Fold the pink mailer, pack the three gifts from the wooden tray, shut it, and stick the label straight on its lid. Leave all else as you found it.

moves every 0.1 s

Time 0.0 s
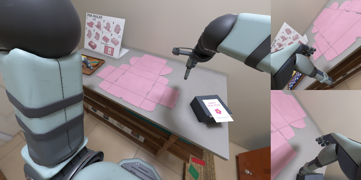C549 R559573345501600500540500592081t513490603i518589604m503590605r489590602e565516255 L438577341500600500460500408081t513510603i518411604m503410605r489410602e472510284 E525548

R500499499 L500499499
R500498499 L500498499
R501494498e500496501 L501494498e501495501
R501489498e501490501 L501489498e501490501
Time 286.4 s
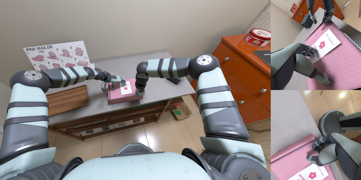C556 R505649352468571563532571437023t513522604i517558605m503558605r489557602e558563316 L466654360503600503411504455081t512510603i518412605m504410605r490410602e416567298 E496556

Rt500509498i500495499m500497499 Lt500493502
Rt500499500i500501500m500499500 L497509496m500514502
R500500500t500499500i500501500
R500501500t500495501i500501501 Lt500494501
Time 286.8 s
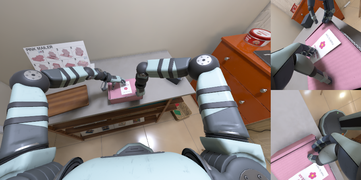C556 R505649352468571563532571437018t513526603i518556605m503556605r489557602e558563316 L466654360503600503411504455081t512509604i518412605m504411606r490410602e416567298 E496556

R500503500 Lt500495501
R500504500 Lm500514501
R500503500 Lt501496501
R500503499m500501500 Lt501496501
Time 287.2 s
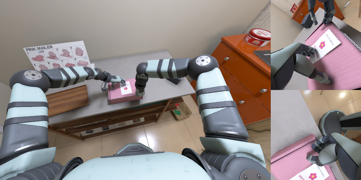C556 R505650352468571563532571437021t513522604i518556605m503555605r489557602e558563316 L466654360503600503411504455081t512509604i518412605m503412606r490410602e416567298 E496556

R500504499 Lm500512501
Rm500503501
R500503500m500505502 Lt502496501m501510501
Rm500506502
Rm500507502 Lm501509502
Rm500508502 Lm500508502
Lt502496501
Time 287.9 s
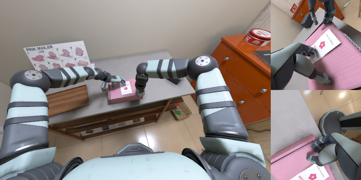C556 R505650353468571563532571437020t513522604i518556605m504553604r489557602e558564316 L466654360503600503411504455081t512508604i518412605m504413605r490410602e416567298 E496556

Rm500509502 Lm500508502
R500504500 Lm500507502
Rm500510502
Rm500510503 Lt503497500
Rm499511503 Lm500507501
L498508497t503498500m500506501
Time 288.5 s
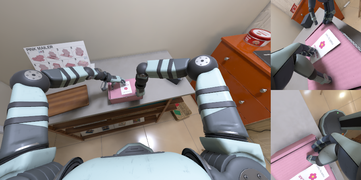C556 R505650353468571563532571437021t513522604i518556605m504554605r489557602e557564316 L466654360503600503411504455081t513508603i518412605m504412606r490410602e416567298 E496556

Rm499511502 L498506497t502499500
Rm499512502 L498504497m500506501
L498503497t502499500
L495503498498500501500m500505501
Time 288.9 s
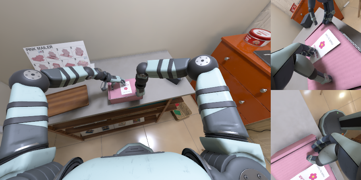C556 R505650353468571563532570437021t513522604i518556605m503555605r489557602e557563316 L466654359502600502411503455081t515507603i518412605m503412606r490410602e416566298 E496556

R500504499m500512503 L492502498498501501500t499503500
Rm500513503 L494502501499503501500
L499502503499504501500t498504500m500504501
R501504499 L509502504
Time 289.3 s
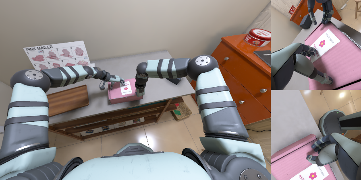C556 R505650353468571563532571437022t513522604i518556605m504556606r489557602e558563316 L465654360503600501409503459081t513511603i518412605m504416606r490410602e417567298 E496556

L518502504m500501500
Rm499512502 L523503498m500497500
L522502490m500495500
L515502482m500494500
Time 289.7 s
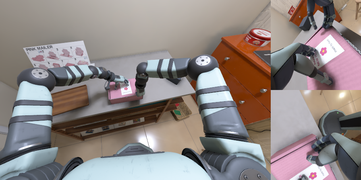C556 R505650353468571563532570437022t513522604i518556605m503556606r489557602e558563316 L473654359502600501409503459081t513511603i518412605m503414606r490410602e420567299 E496556

L506501477m500494500
R500503498 L493501480m501496499
Rm500512501 L482501486m501497499
L476501491
